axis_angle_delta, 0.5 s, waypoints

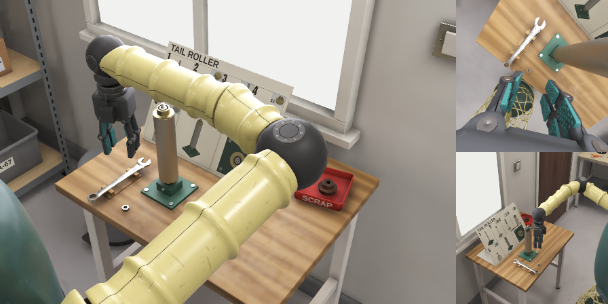R 469 328 205, 1 -1 -100, 68 -73 1, 46. Camera 115 -625 962, 45 65 -62, 83 -56 1

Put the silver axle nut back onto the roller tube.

position: -1.4 0.0 -15.8; rotation: -0.02 0.03 1.00 16.8
